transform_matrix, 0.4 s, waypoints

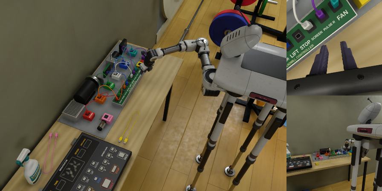R 746 -116 955, 31 -14 -94, -41 -91 0, 26. Base. Camera 209 1309 2415, 23 -62 -75, -92 -39 4
matrix: 0.856 -0.412 0.312 0.746 -0.389 -0.911 -0.136 -0.116 0.340 -0.004 -0.940 0.955; gripper: 0.026
base: 0.000 0.000 0.000

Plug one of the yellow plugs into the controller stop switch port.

matrix: 0.708 -0.706 -0.006 0.730 -0.706 -0.708 0.018 0.013 -0.017 -0.008 -1.000 0.954
